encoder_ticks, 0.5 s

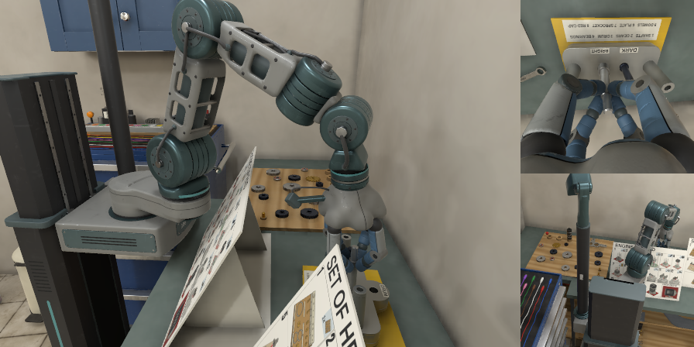R joints 25 2 14 112 -12 48 -63, 566 -199 936, 15 8 -99, 70 69 16, 11, tips 0 -16 157, 15 0 157, 0 13 157, -15 0 157. Torso joints 573. Base. Camera 447 -700 1292, -10 93 -36, 99 11 0
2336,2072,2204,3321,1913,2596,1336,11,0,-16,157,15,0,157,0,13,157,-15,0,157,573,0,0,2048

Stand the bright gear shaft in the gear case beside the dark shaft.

2336,2071,2220,3332,1919,2570,1329,0,0,-1,148,-9,-1,142,-2,-13,140,4,-1,146,573,0,0,2048
